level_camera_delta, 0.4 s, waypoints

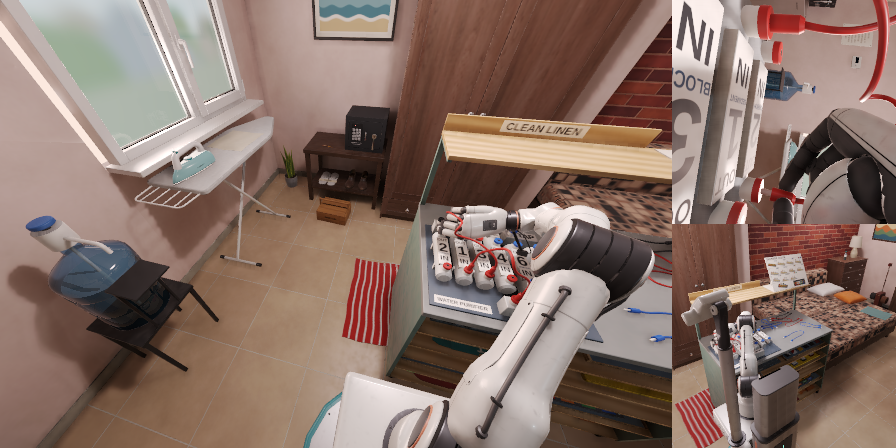R 398 579 609, -41 52 75, -90 -11 -41, 0, tips 23 51 154, 26 79 157, 9 64 88, -15 61 79, -32 60 72. Base. Head 14 43. Camera 1541, 0 69 73, 100 0 0

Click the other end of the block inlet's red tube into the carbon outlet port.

R501502500500500500500t505527486i506474484m500500501r501500500l501499500 B500500500
